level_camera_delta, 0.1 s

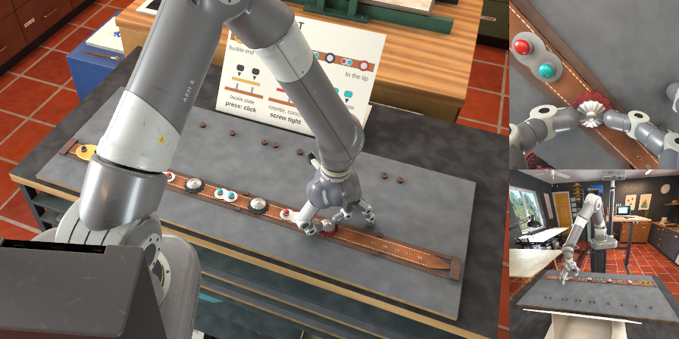R 174 928 709, 3 100 1, 91 -4 42, 25, tips 0 -28 159, 30 94 176, 0 21 161, -30 95 176. Base. Camera 958, 0 73 69, 100 -1 0

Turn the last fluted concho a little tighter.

R500500500500502500485t500505498i500500500m500491496r500500500 B500500500
